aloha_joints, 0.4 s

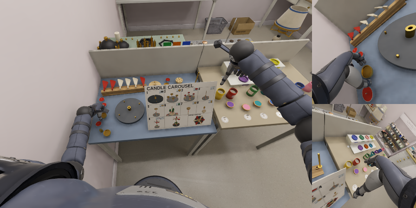R joints 62 31 -58 81 27 -95 77, 664 -253 1108, 0 0 -100, 75 -66 0, 96, tips 15 -12 123, 21 106 124, 4 106 125, -13 107 122, -28 104 102. L joints 5 15 19 69 18 -43 -8, 496 458 793, 0 0 -100, -95 -30 0, 56, tips 15 -11 124, 24 -82 125, 6 -82 125, -10 -40 66, -21 -39 59. Torso joints 876. Base. Head 11 55. Camera 121 14 1576, 56 11 -82, 19 -98 0
[0.088, 0.269, 0.331, 1.213, 0.316, -0.752, -0.138, 0.58, 0.015, -0.011, 0.124, 0.024, -0.082, 0.125, 0.006, -0.082, 0.125, -0.010, -0.040, 0.066, -0.021, -0.039, 0.059, 1.087, 0.543, -1.012, 1.418, 0.473, -1.653, 1.342, 1.00, 0.015, -0.012, 0.123, 0.021, 0.106, 0.124, 0.004, 0.106, 0.125, -0.013, 0.107, 0.122, -0.028, 0.104, 0.102, 0.876, 0.000, 0.000, 0.000, 0.193, 0.966]

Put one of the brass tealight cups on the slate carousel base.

[0.097, 0.268, 0.326, 1.172, 0.319, -0.718, -0.147, 0.59, 0.015, -0.011, 0.124, 0.023, -0.082, 0.125, 0.007, -0.082, 0.125, -0.010, -0.041, 0.066, -0.021, -0.039, 0.060, 1.087, 0.543, -1.012, 1.416, 0.473, -1.652, 1.341, 1.00, 0.015, -0.012, 0.123, 0.021, 0.106, 0.124, 0.004, 0.106, 0.125, -0.013, 0.107, 0.122, -0.028, 0.104, 0.102, 0.876, 0.000, 0.000, 0.000, 0.193, 0.966]
